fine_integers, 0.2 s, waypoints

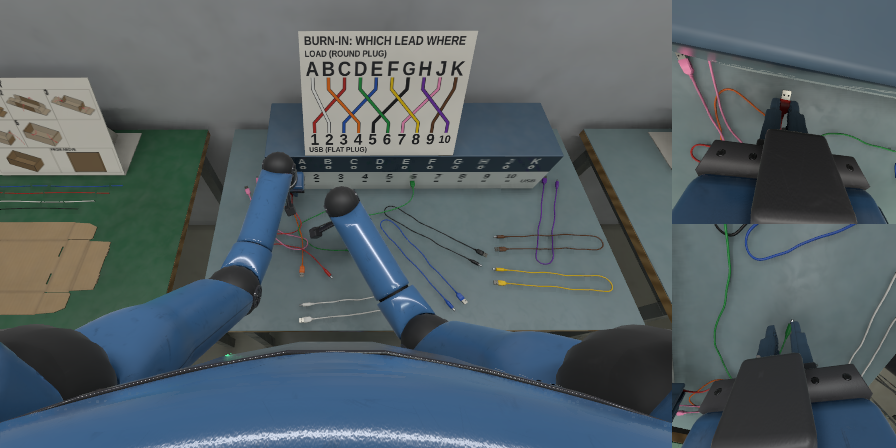R 473 -56 70, 10 -20 -98, -88 -48 1, 21. L 639 137 53, 33 0 -95, 0 -100 0, 13. Base. Head 0 62. Camera 95 0 863, 47 0 -88, 0 -100 0
47342,-5612,6972,25883,-15344,2866,2119,63903,13701,5276,30966,52,5188,1333,0,0,0,8,10816

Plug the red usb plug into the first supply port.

47336,-5610,6972,25882,-15344,2867,2119,64339,13702,5336,30966,50,5194,0,-10,2,-1,-9,10814
